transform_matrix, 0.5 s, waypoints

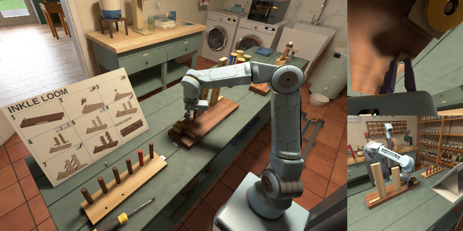R 514 43 53, -1 -4 -100, 73 68 -4, 17. Camera 140 576 601, 51 -57 -65, -72 -70 5
matrix: -0.683 0.730 -0.008 0.514 0.730 0.682 -0.044 0.043 -0.027 -0.036 -0.999 0.053; gripper: 0.017

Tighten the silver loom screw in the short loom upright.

matrix: 0.068 0.998 -0.007 0.515 0.997 -0.068 -0.048 0.038 -0.048 -0.004 -0.999 0.053; gripper: 0.000
